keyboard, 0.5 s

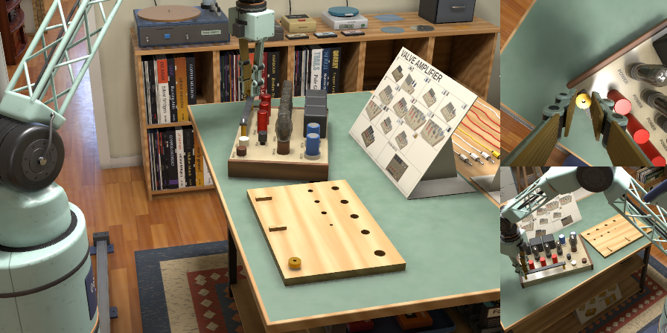R 3 683 1897, 0 100 0, 68 0 -73, 25. Camera 809, 0 45 89, 100 0 0

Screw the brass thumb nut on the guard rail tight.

> e45 x25
